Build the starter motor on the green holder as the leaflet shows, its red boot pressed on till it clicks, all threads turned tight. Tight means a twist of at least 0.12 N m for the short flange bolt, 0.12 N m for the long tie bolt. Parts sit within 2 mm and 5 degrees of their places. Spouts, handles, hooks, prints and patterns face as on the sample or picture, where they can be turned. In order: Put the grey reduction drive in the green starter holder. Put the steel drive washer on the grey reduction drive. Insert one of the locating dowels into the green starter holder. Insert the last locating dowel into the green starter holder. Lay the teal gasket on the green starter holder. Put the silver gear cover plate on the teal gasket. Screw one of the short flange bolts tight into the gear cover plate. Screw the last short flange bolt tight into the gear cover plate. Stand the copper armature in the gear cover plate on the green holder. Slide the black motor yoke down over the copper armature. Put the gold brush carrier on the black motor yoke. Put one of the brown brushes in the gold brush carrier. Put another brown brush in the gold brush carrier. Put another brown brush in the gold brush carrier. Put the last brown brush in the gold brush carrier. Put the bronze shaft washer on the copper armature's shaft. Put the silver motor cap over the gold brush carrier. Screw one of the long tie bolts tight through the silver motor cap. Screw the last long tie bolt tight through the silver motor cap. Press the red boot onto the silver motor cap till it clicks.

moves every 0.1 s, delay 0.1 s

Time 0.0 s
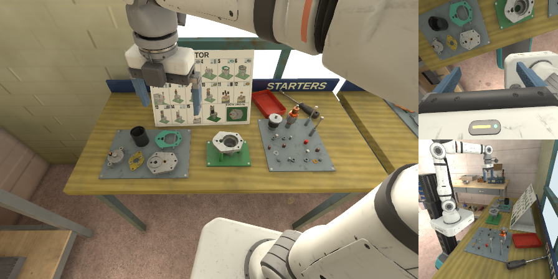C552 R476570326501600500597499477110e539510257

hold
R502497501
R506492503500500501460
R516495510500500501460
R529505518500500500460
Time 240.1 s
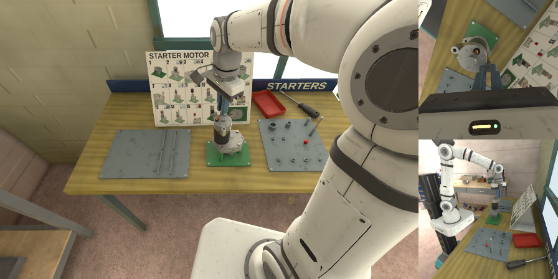C552 R508602358500600501458499591009e536512274

R501501499500557500500
R501501499500557500500
R501501499500557501500
R501501499499557501500
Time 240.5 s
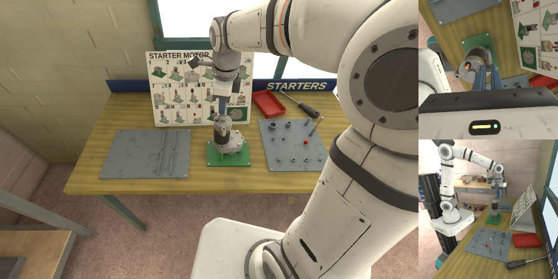C552 R508602358501600501539499592009e536512273

R501501499499557501500
R501501499499557500500
R500501499499557500500
R500501498499558500500
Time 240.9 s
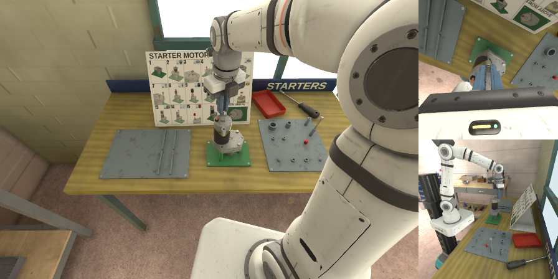C552 R509602358501600501595499532009e536512274

R500501498500558501500
R500501498500557501500
R500501498499557501500
R499501498499557501500
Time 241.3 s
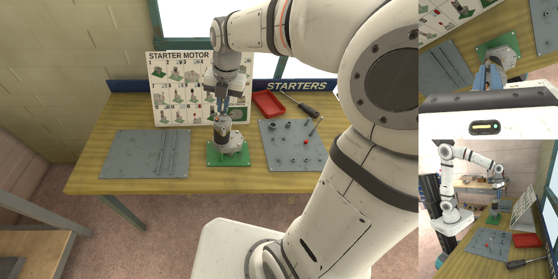C552 R509602358501600501587500451009e536512274

R499500498499557501500
R499500499499557501500
R499500499499557501500
R499500499500557501500
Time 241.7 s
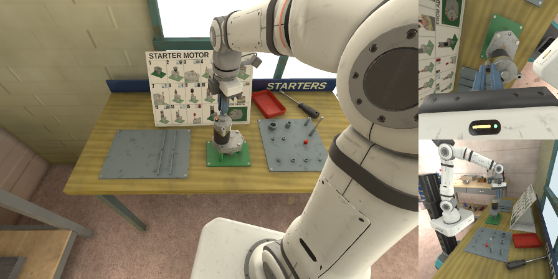C552 R509602358501600500522500402009e536512274

R499500499500557501500
R499500499500557501500
R499500499500557501500
R499500500500553501500
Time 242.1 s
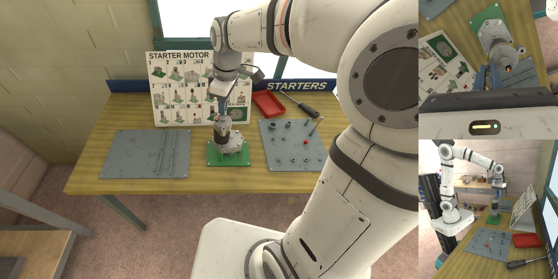C552 R509602358500600500442501419009e536512274

R499500500500533500500
R499500500500512500500
hold
hold
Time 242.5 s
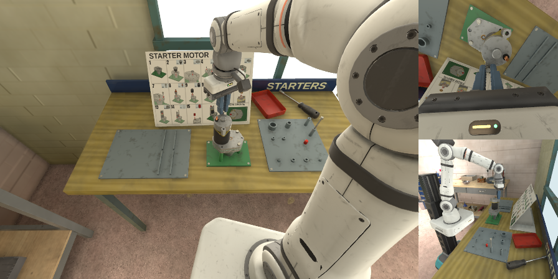C552 R509602358501600500415501448009e536512274

R499500500500500500510
R499500500500500500507
hold
R500500500
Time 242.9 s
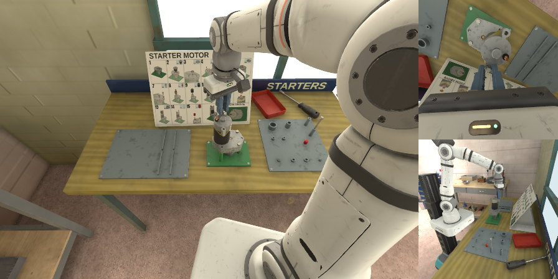C552 R508602358501600500414501448016e536512274

R501500500500496501500
R500500500500477500500
R500500500500457500500
R500500500500448500500
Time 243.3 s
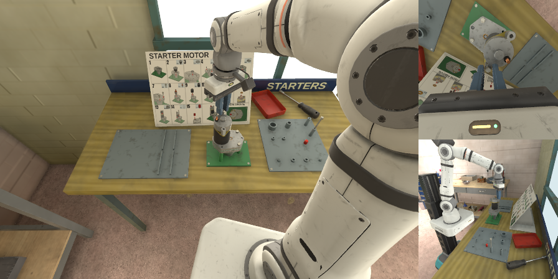C552 R508602358500600500436500423016e536512274

R500499500500446500500
R500499499500446499500
R500500500500446499500
R500500500500446500500
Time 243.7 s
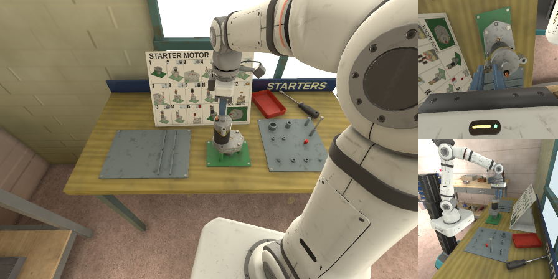C552 R508602358501600500510500401016e536512274

R500500500500446500500
R500500500500446500500
R500500500500446500500
R500500500500446500500
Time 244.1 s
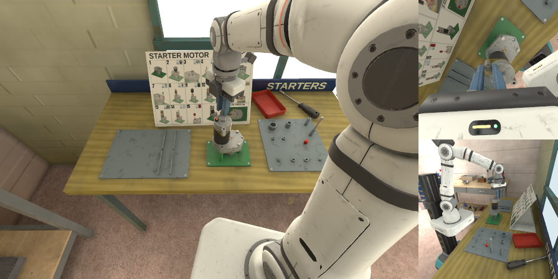C552 R508602358500600500579500438016e536512274

R500500500500445499500
R500499500500445499500
R500500500500446500500
R501500500500446500500
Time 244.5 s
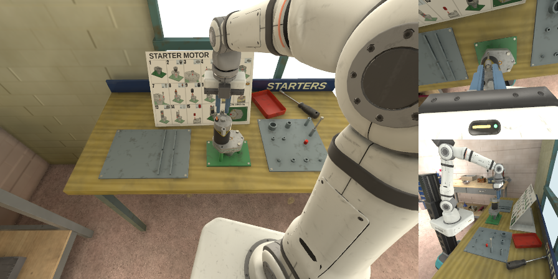C552 R508602358501600500599499514016e536512274

R500500500500446500500
R500499500500446500500
R500500500500446500500
R500500500501446500500
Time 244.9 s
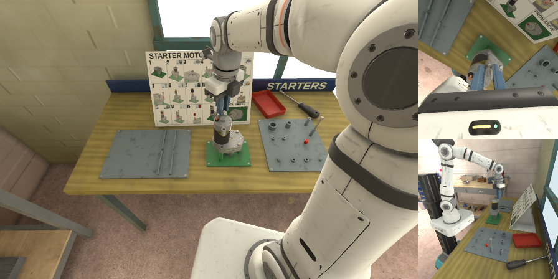C552 R509602358500600500558500581016e536512274

R500500500501446499500
R500499499500446499500
R500500499500446500500
R500500500500445500500
